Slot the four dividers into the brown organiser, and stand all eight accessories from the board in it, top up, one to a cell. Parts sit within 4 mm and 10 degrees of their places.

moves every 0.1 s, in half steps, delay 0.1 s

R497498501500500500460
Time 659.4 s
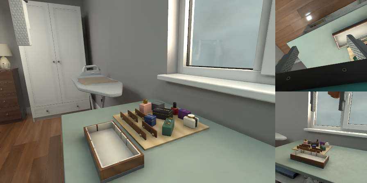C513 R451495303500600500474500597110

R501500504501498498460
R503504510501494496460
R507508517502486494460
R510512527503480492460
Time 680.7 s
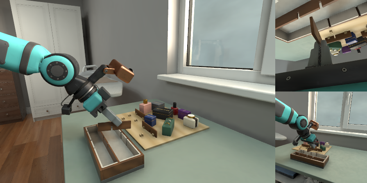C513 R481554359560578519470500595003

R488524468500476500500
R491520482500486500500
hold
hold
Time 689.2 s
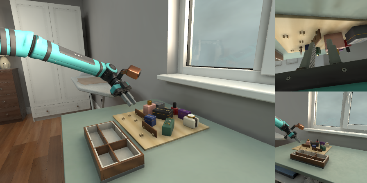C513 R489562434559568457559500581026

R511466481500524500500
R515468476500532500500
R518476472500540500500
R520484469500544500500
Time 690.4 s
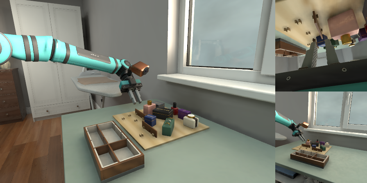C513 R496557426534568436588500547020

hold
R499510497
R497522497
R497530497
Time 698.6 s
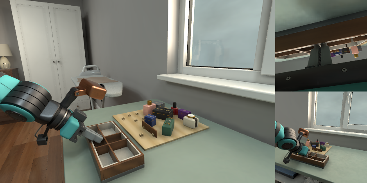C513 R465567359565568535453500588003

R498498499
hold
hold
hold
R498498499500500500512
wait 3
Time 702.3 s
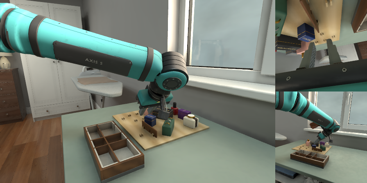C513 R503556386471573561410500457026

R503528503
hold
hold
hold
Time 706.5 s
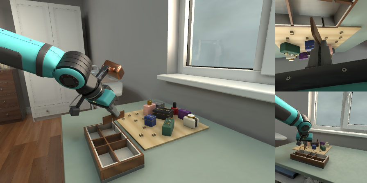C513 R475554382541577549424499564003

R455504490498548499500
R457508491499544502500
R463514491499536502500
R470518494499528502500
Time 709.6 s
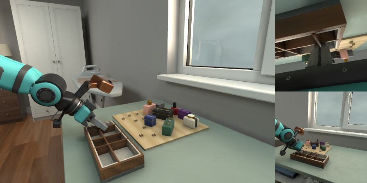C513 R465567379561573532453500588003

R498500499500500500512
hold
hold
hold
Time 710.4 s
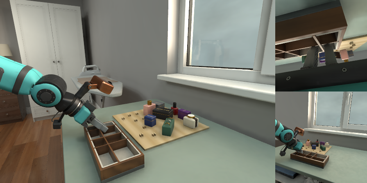C513 R465567379560573532453500588015

R514428515500498500500
R532424535502496501500
R551428558500492500540
R570440578499490502540
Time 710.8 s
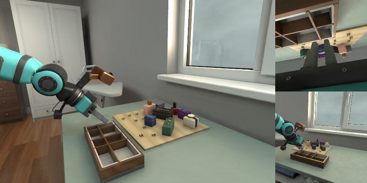C513 R467558381560573532452500588015

R582450593499488502540
R588462599499488502540
R589470602500488500525
R591478604500488500500
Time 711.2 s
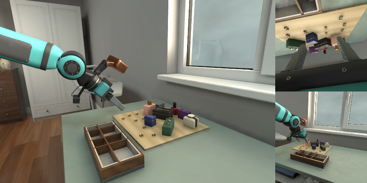C513 R479549395557574535447500585080

R591484604500488500500
R591490604499488502500
R591496602499486502500
R591502602499486502500
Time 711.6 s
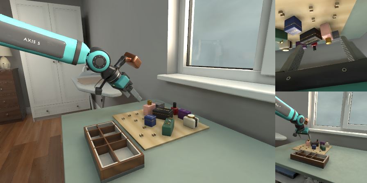C513 R494546413554575538442500581084

R591508604500486500500
R591514602500488500500
R590522600500488500500
R583532591502490501500
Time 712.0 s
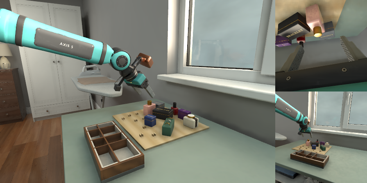C513 R509548431550576542435501576084

R570540578500490500500
R550544556
R532544535500494500500
R515534518
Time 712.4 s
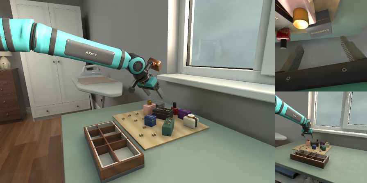C513 R521554445547577544431500573084

R506518506
hold
hold
hold
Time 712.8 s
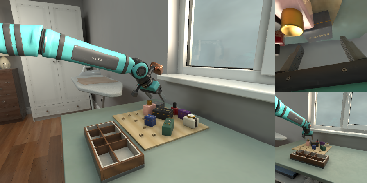C513 R523559447546577545430500572084

hold
hold
R499496496
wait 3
R499498497
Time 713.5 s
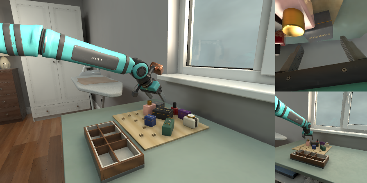C513 R523559447546577545430500572084

R499506497
R499514497
R499520497
R499520497
R497516497
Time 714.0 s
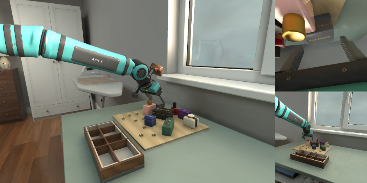C513 R523561447546577545430500572084

R497512497
R499506497
hold
hold
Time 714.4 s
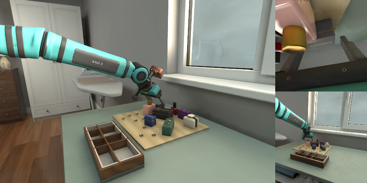C513 R523564447546577545430500572084

R499496497500502500469
hold
hold
hold
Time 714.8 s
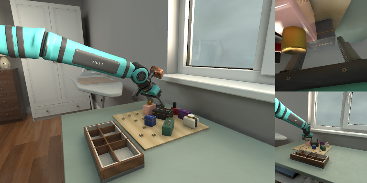C513 R523564447546577544431500572061

R498494499
R499478497
R499456497501500498492
R496426494
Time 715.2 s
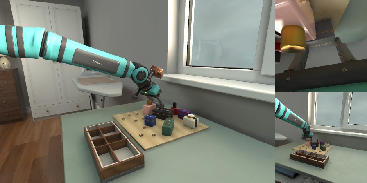C513 R523563447546577544431500572059

R491408488
R478398471502502501504
R463396449502504501500
R446408426502508501500
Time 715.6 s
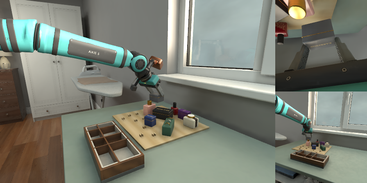C513 R522549445547576544431500573058

R433422408500510500500
R426442397500512500500
R420454391498512499500
R417468386500512500500
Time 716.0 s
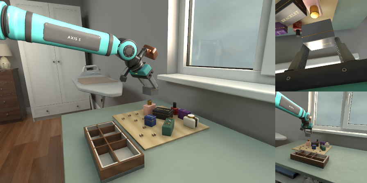C513 R511537430549576542435500576059

R415476385499512502500
R415486385499512502500
R415494385497512501500
R415504385498514499500
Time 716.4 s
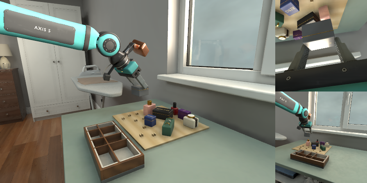C513 R498534411552576539441499581059

R415510385498514499500
R417520386500514500500
R418530389499512502500
R421544394499512502500
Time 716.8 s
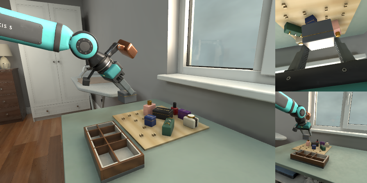C513 R485536392555576535447500585059

R426556402499510502500
R441566420498508499500
R456570440498506499500
R473564463
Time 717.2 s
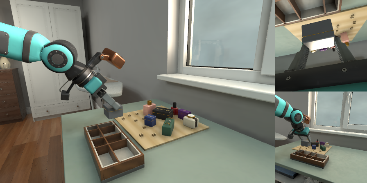C513 R474545376557576532452500587059

R484552479
R493532491
R497516497
hold
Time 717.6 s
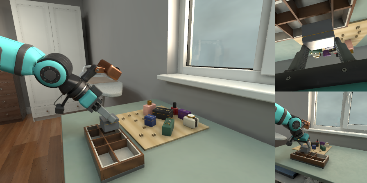C513 R472554373557576530453500588059

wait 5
R497498501
hold
hold
hold
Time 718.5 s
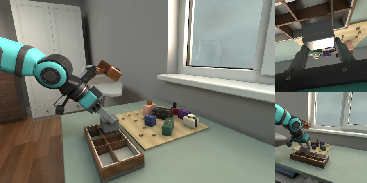C513 R472554373557576530453500588059

R498506499
R498514499499502502500
R498522499
R498526499
R498526499
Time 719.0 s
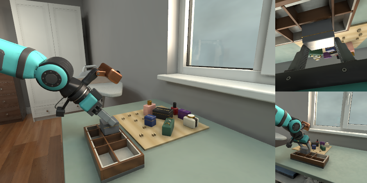C513 R472557373557577530453500588059

R498524499
R498520499
R498516499
R498512499
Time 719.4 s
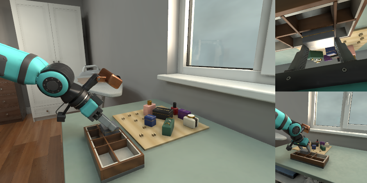C513 R472561373557577530453500588059

R498508499
R498504499
hold
hold
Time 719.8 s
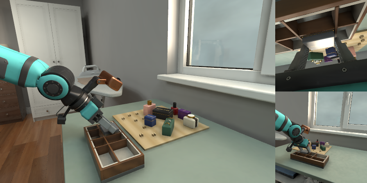C513 R472563373557577530453500588059

hold
R498498499501500498510
hold
hold
hold
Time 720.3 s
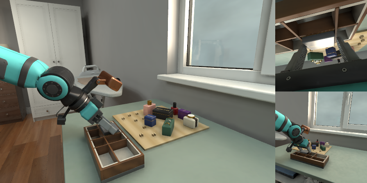C513 R472563373557577530453500589069

R500490500
R503474499
R515460501500506500500
R532456505501514498500
R554462510501524496500
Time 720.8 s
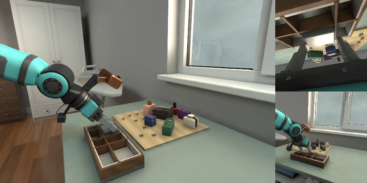C513 R472560373557576529454500589069

R576468514502532494500
R588474514502538494500
R598478516502544494500
R600484516501546492538
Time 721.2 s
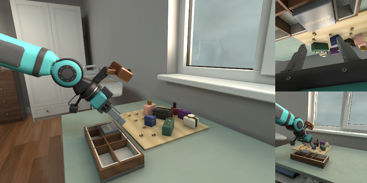C513 R483555375563575521469500595069

R602488517501546492500
R603492515501546492500
R603494515501546492500
R601500514499548491500
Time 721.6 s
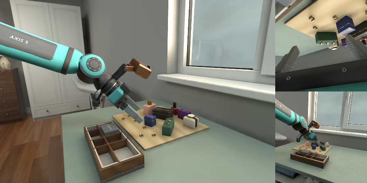C513 R500553378568573504494500600107

R599504514499546491500
R593510514499544491500
R585514513499540491500
R569520509498532493500
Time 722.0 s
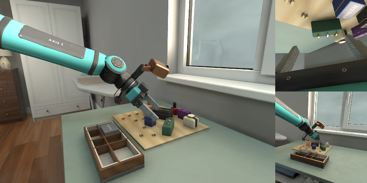C513 R517554381570570486520500598107

R550526507498524495500
R530522504499514497500
R515514501
hold
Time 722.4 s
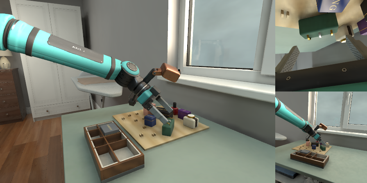C513 R527558383568568474535500594107

hold
hold
R499506497
R499514497
R499520497
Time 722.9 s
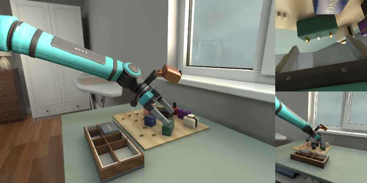C513 R527559383568568473536500593107

R499520497
R499516497
R499512497501502498500
hold
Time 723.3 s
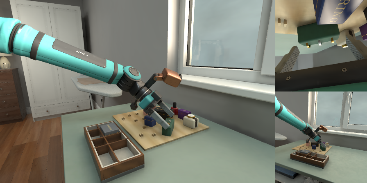C513 R527563383568568473536500593107

hold
R498500499500500500500
hold
R498498499500500500469
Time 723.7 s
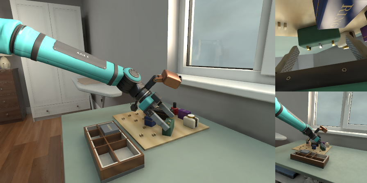C513 R527564383569568473537500593107

hold
R499496497500500500500
hold
hold
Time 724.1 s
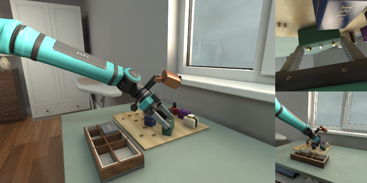C513 R527564383569568473537500593083

hold
R495488496500498500490
R490472492500496500500
R478454484500490500500
R462444470500484500500
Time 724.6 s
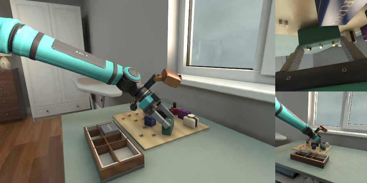C513 R527562382569568474535500593083

R445442453500474500500
R428446439500466500500
R415454428502460501500
R408462423502458501500
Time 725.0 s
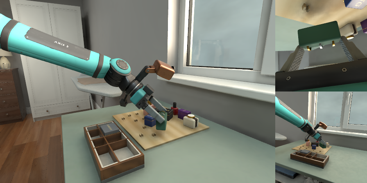C513 R518554375572568484521501598083

R406470422502456501500
R410476426500458500500
R413482429500460500500
R419488435501464498500
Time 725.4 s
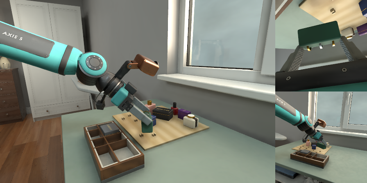C513 R503549362573568503497500600083

R422492439500466500500
R426496440500466500500
R426500440499466502500
R426504440500466500500
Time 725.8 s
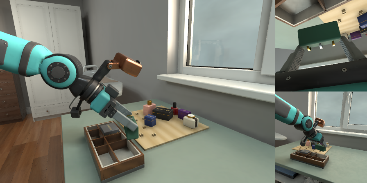C513 R491548351572568517477500597083

R427508442500466500500
R429516448500468500500
R443522457500474500500
R458528468500480500500
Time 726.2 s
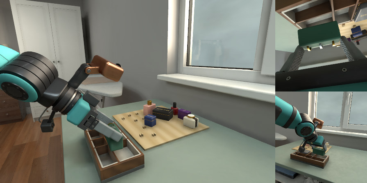C513 R480550341567568530459500591083

R476524483
hold
R494504498
hold
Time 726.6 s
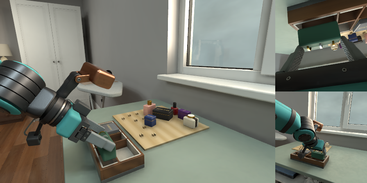C513 R476554338565568534453500588083

hold
hold
R498504499501500498500
R498514499501500496500
R498522499
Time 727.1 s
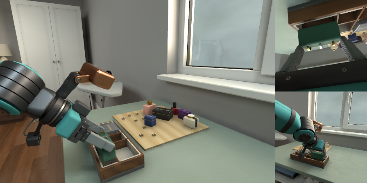C513 R476554338565568534453500588083

R497526501
R497526501
R497526501
R498522499
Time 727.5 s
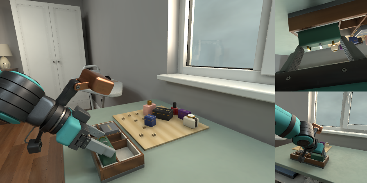C513 R476559338566567535453500589083

R498516499
R498512499
R498508499
hold
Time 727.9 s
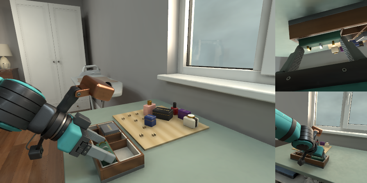C513 R476562338566567535453500589083

R497502501
hold
R497498501
hold
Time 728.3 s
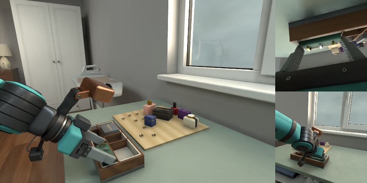C513 R476563338566567535453500589083

hold
R498498499500500500510
R498498499500500500507
hold
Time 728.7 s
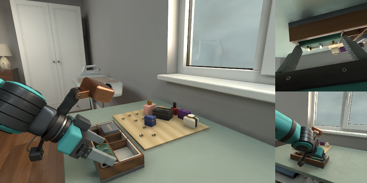C513 R475563338566567535453500589093

hold
R499488502
R501470503
R511450512
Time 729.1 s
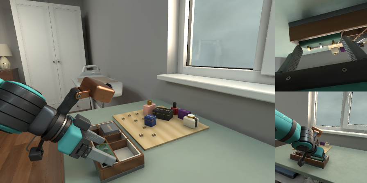C513 R476563338566567535453500589090

R527438526501498498500
R548436549
R572442568500496500500
R585452583500496500480
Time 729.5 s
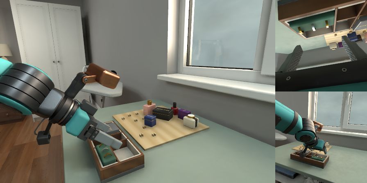C513 R480554343566566535453500588090

R595462591500494500500
R596470593
R598474596501494498500
R598480596
